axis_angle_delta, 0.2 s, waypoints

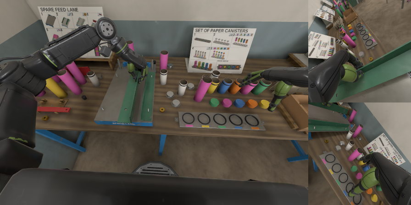R 364 -352 294, 0 0 -100, 90 43 0, 96, tips 15 -12 123, 21 106 124, 4 106 125, -13 107 122, -28 104 102. L 483 91 237, -11 7 -99, -6 100 7, 0, tips 14 -40 124, 24 -52 125, 7 -53 124, -9 -38 58, -22 -40 51. Base. Head 3 55. Camera 95 -7 611, 57 4 -82, 5 -100 -1

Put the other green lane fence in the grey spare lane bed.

right position: 0.0 0.5 0.2; rotation: 0.93 0.17 -0.34 0.1; thumb: 0.0 0.0 0.0; index: 0.0 0.0 0.0; middle: 0.0 0.0 0.0; ring: 0.0 0.0 0.0; little: 0.0 0.0 0.0
left position: 0.0 0.5 0.1; rotation: -0.44 -0.21 0.87 0.7; thumb: 0.6 -3.6 -2.1; index: -0.5 2.0 -1.0; middle: -0.2 1.7 -1.0; ring: 0.0 0.0 0.0; little: 0.1 0.0 0.1
base: 0.9 5.1 0.0
head: 0.2 -0.6
